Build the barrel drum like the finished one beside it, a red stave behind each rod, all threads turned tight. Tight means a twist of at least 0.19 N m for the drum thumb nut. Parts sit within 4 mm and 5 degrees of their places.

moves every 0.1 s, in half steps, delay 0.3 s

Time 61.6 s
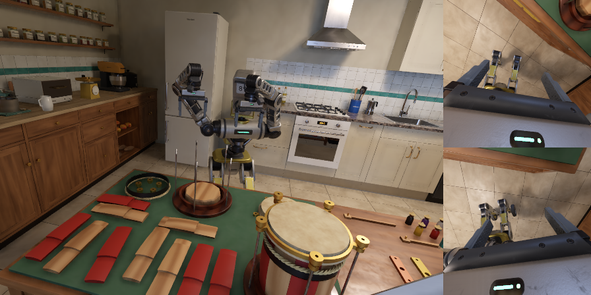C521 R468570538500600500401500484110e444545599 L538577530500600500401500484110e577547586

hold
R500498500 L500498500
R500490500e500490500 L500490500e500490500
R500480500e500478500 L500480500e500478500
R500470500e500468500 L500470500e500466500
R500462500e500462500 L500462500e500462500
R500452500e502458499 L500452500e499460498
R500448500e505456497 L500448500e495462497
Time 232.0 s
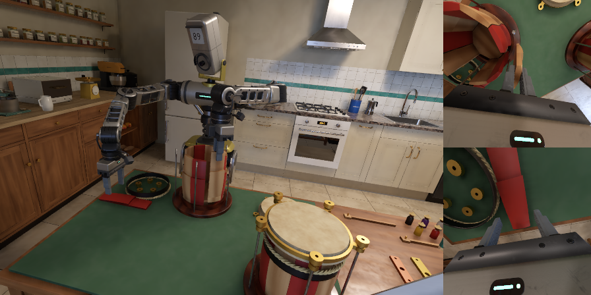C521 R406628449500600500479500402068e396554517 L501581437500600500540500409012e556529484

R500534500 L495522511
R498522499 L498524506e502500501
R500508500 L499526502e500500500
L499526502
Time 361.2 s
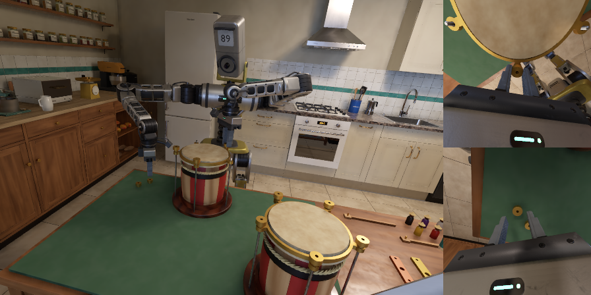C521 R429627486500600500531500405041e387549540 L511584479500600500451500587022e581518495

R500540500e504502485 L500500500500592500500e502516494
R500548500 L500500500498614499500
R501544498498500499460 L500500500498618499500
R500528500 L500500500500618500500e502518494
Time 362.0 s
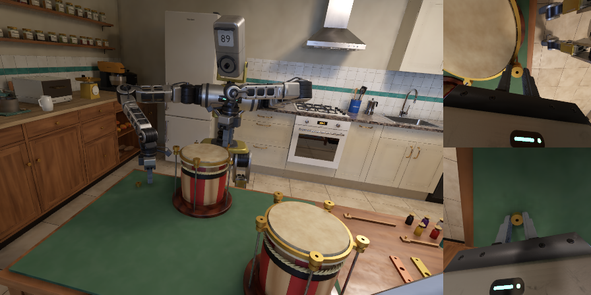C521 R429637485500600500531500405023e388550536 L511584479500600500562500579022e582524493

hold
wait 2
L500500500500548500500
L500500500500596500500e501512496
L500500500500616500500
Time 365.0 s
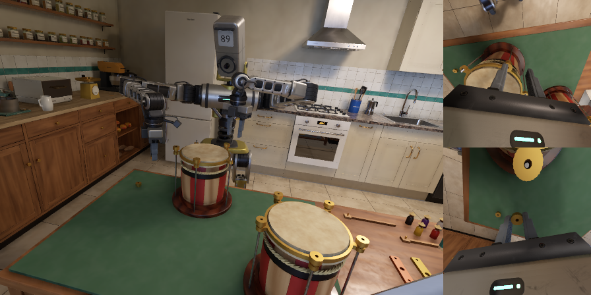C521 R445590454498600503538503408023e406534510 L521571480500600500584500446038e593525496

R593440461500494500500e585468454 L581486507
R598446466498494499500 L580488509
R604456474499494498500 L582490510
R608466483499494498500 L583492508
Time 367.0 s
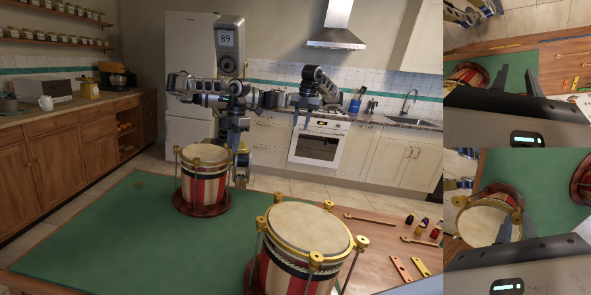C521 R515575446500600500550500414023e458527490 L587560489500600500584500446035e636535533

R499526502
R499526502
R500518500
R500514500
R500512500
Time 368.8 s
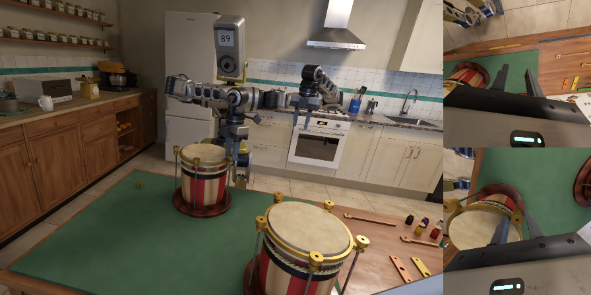C521 R515583446501600500550499413036e456530490 L587560489500600500584500446035e636535533

R500486500500472500503 L471504484500458500500
R500480500500462500500 L455506473500436500500e476480465
R500478500500458500500 L442506468500420500500e468474456
R498480499500462500500 L433506463500408500500e458474447
R496482501500470500500 L429504462500402500500e452476446
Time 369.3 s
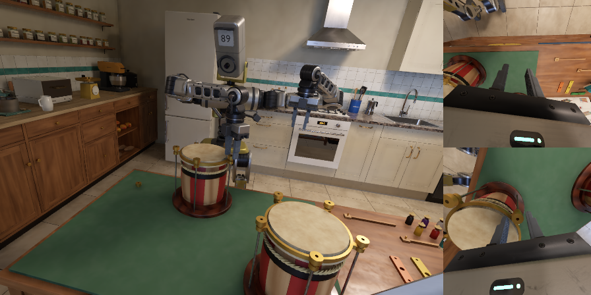C521 R515581446500600500562500421039e457530490 L583561486500600500594500465035e634533528

R491480504500480500500 L428504460500398500500e448474447
R484474504500486500500 L426502459500398500500e443472450
R469468506500486500500 L424502459500398500500e440472453
R454466510500484500500 L424502459500398500500e437476456
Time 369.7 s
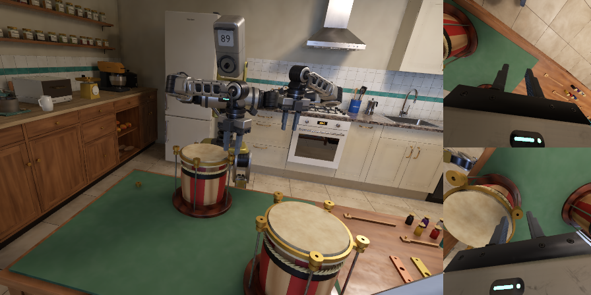C521 R514577447500600500580500439039e456528490 L569562478500600500595500532035e624527517

R438466516500482500500 L426502459498398499500e434478460
R424472519500480500500 L426504459498398499500e435478466
R418478519500478500500 L428504460498398501500e432482467
R416486521500478500500 L430506460499398502503e431484471
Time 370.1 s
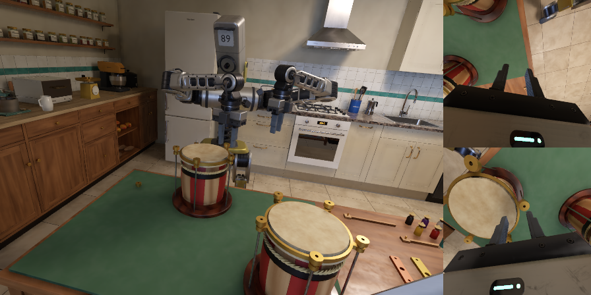C521 R507570448501600500586500449039e447525492 L553563469500600501548499588035e610521507

R413492522499480502500 L432510461500398500500e428486474
R413498522501480502500 L433512463500400500500e427488478
R414508520502480501500 L437514466498400499500e430494481
R418516519500478500500 L440516467498398499500e433498486
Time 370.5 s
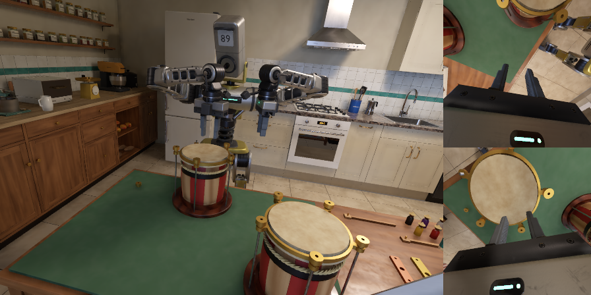C521 R489566452501600499593499463039e430524497 L538564460500600500475500597038e595518500

R429524516500480500500 L444522468499398502500e435502487
R443530514502480501500 L448526471499400502500e439506490
R460530510502484501500 L455528473499406502500e446508492
R476528506500488500500 L464530478500416500500
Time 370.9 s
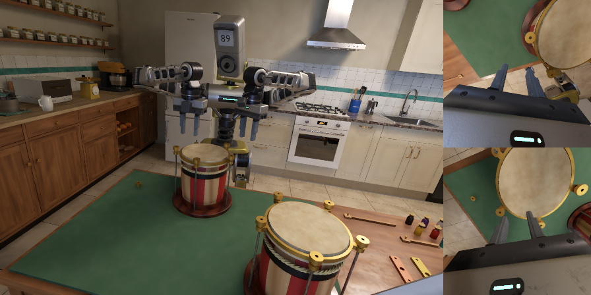C521 R471568456500600499598500478039e416528504 L525567452501600500416500555038e580517496

R487526503500492500500 L475532485498436499500
R493528502 L484532491498458499500
R498518501 L493520496500480500500
R500506500 L498508499
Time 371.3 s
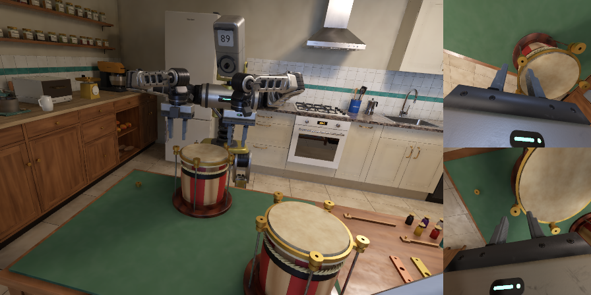C521 R463574458501600500599499489039e411531507 L516573447500600500400500492038e570520494

hold
hold
hold
R500512500500456500500e500500500 L500504500500460500500
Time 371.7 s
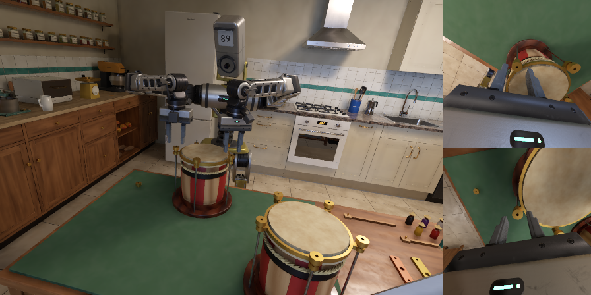C521 R463577458500600500599500489039e410532507 L515577446500600500402500479038e569521493

R500524500500414500500e498508499 L500510500500420500500
R500528500500398500500e499514498 L500512500500402500500
R502526499498404499461e499516498 L500512500499402502500
R502516499498438499500 L500510500500402500500
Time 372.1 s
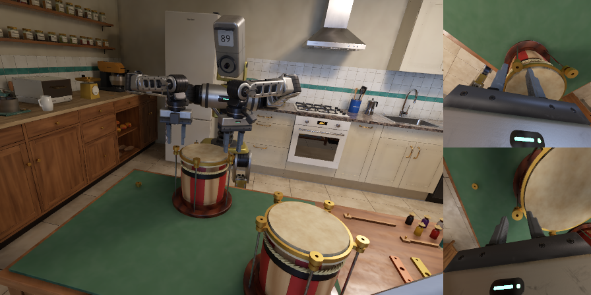C521 R463580458500600500598500520039e410533507 L515578446500600500412500453038e569520494

R500506500500484500500 L500510500500402500500e493488504
R500504500502546501500 L498512499500402500500e490486506
R500504500500596500500 L500512500500402500500e494488507
R500504500500618500500 L500512500500402500500e495490505
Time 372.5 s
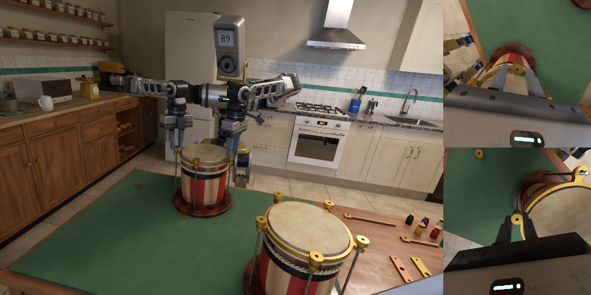C521 R463583458500600500580500560023e410535507 L515580446500600500465500406038e568519494

R500504500500624500500 L500510500500408500462e495490505
R500504500502626501500 L500506500500442500500
R500504500501624498500 L500502500500486500500
R500504500501624498500e499494502 L500502500500546500500
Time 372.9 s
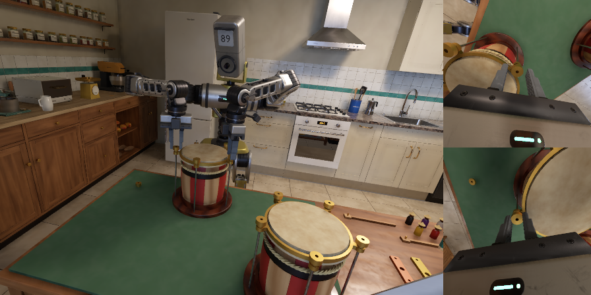C521 R463583458500600499600500499022e410534507 L515582447500600500527500404038e567517495

R500504500500626500500 L500502500500594500500
R500504500502626501500 L500502500500618500500
R500504500500624500500e502490501 L499502502500622500500e508516494
R500504500500624500500 L499502502500624500500
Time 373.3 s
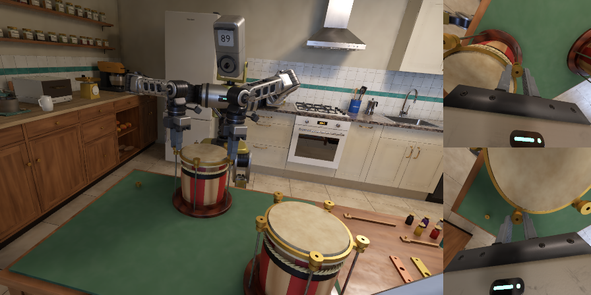C521 R463583458500600499552500415022e410533507 L515583446500600500510500401023e568518495

R500504500500626500500 L499502502500624500500
R500504500501626498500e501490502 L499502502500624500500e506512493
R500504500501624498500 L499502502501622498500
R500504500500624500500 L499502502501622498500
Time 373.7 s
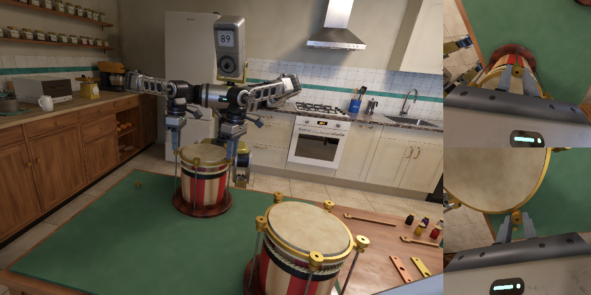C521 R463583458500600500467500406022e410531507 L515583446500600499429499430023e570522493

R500504500502626501500e502490501 L499502502502624499500e505516497
R500504500501626498500 L501502502502624499500
R500504500500624500500 L501502502501622498500
R500504500500624500500e502490501 L501502502500622500500e503512495
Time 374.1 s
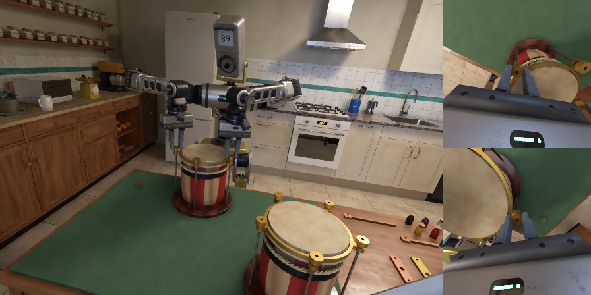C521 R463583458500600500406500467022e411529508 L514583446500600499401500512023e570524492

R500504500501626498500 L501502502502624501500
R500504500501626498500e503488503 L501504502501624498500e501508496
R500504500500624500500 L501504502501624498500
R500504500500624500500 L502502501501622498500
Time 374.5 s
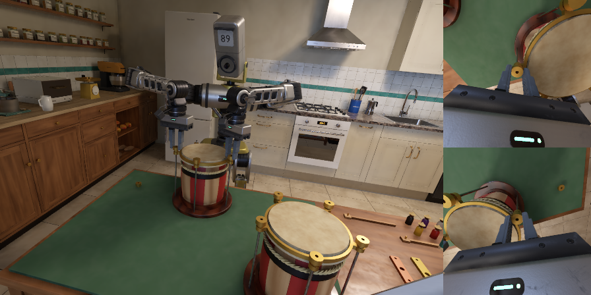C521 R463583458500600500415500553022e411527508 L514583446499600499447500585023e571527491

R500504500500624500500e503488503 L502502501502622499500e501512496
R500504500500626500500 L502502501501624498500
R500504500500618500512 L502502501500622500500
R500504500501576498500 L502502501500622500500e502506499
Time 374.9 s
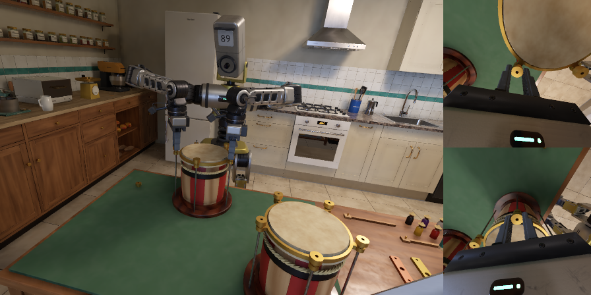C521 R463583458500600500488500599022e411525508 L514583446500600500533500594023e572529491

R502500501501520498500e501494502 L502502501501622498500
R500498500500456500500 L502502501501622498500
R500500500499406502500 L502502501500622500500
R500500500500382500500e496510499 L500502500500622500500e501508498
